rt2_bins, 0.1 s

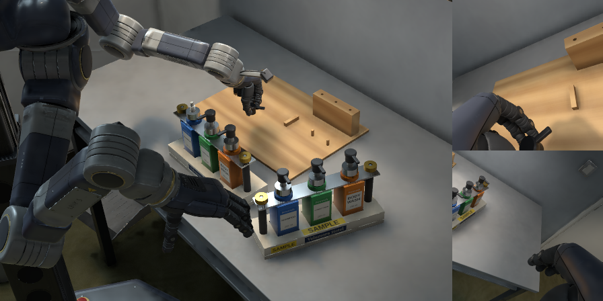R 271 -521 384, 0 0 -100, 98 20 0, 96, tips 15 -12 123, 21 106 124, 4 106 125, -13 107 122, -28 104 102. L 488 184 89, 1 0 -100, -58 -82 0, 15, tips 15 -31 124, 24 -61 125, 6 -61 125, -10 -40 60, -21 -40 55. Base. Camera 212 -1287 1160, 10 77 -63, 98 -19 -7

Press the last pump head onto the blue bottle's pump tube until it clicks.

0 128 128 128 128 128 128 0 128 128 128 128 128 128 128 128 128 128 128 128 128 128 128 121 125 134 128 127 104 254 128 128 128 128 128 128 128 128 128 128 128 128 128 128 128 128 128 128
